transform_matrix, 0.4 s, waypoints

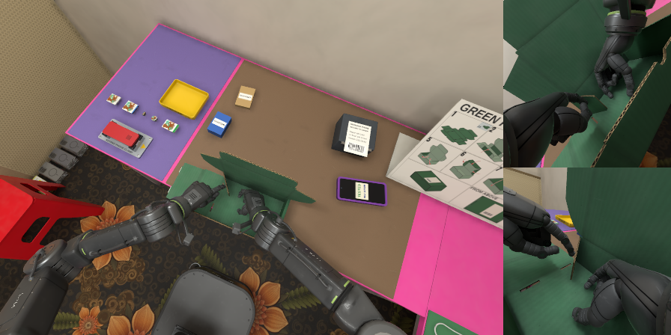R 536 28 817, -15 41 -90, 94 35 0, 22, tips 12 15 104, 13 62 105, 5 36 62, -9 33 55, -18 33 50. L 513 119 844, 22 -7 -97, -92 32 -23, 0, tips 27 -66 79, 25 -93 101, 4 -34 54, -9 -32 50, -19 -32 46. Base. Camera 430 -40 1556, 30 10 -95, 39 -92 2
right matrix: -0.310 0.938 -0.154 0.536 0.841 0.347 0.415 0.028 0.442 -0.001 -0.897 0.817; gripper: 0.022; thumb: 0.012 0.015 0.104; index: 0.013 0.062 0.105; middle: 0.005 0.036 0.062; ring: -0.009 0.033 0.055; little: -0.018 0.033 0.050
left matrix: -0.326 -0.920 0.218 0.513 -0.945 0.318 -0.070 0.119 -0.005 -0.229 -0.974 0.844; gripper: 0.000; thumb: 0.027 -0.066 0.079; index: 0.025 -0.093 0.101; middle: 0.004 -0.034 0.054; ring: -0.009 -0.032 0.050; little: -0.019 -0.032 0.046
base: 0.000 0.000 0.000

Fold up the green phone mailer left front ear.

right matrix: -0.312 0.937 -0.154 0.537 0.843 0.348 0.410 0.027 0.438 -0.002 -0.899 0.808; gripper: 0.007; thumb: 0.004 0.020 0.103; index: 0.012 0.062 0.105; middle: 0.005 0.037 0.062; ring: -0.009 0.034 0.055
left matrix: -0.508 -0.842 0.180 0.491 -0.861 0.499 -0.095 0.172 -0.009 -0.203 -0.979 0.894; thumb: 0.027 -0.066 0.080; index: 0.025 -0.092 0.101; ring: -0.009 -0.032 0.049; little: -0.018 -0.032 0.046
